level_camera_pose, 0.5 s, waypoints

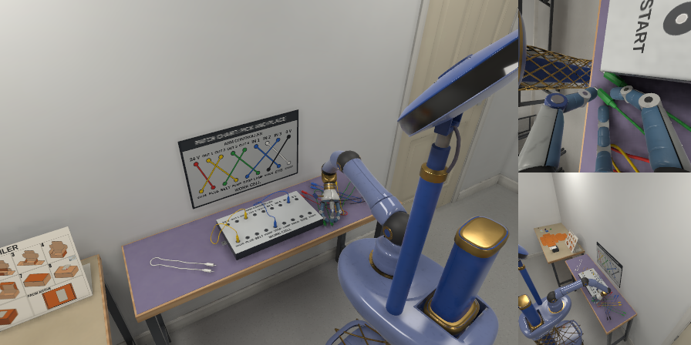R 288 1139 1213, -3 72 -70, 3 70 72, 24, tips 0 -21 147, 17 8 146, -18 8 146. Base. Camera 1157, -3 57 82, 100 6 0
R572785553497572430503570572024t500500500i500500500m500500500 B500500500

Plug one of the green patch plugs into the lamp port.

R572786552498571430503570571010t500508500i495499501m508498501
